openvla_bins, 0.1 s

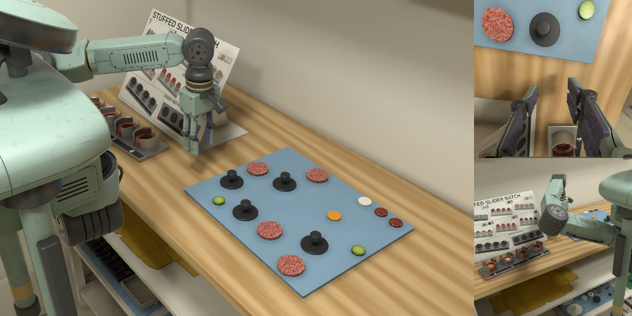R -91 -39 1286, -3 84 55, -70 37 -61, 46. Base. Camera 757, 2 -84 -54

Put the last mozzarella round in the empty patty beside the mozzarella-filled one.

145 133 122 128 128 128 97 128 128 128
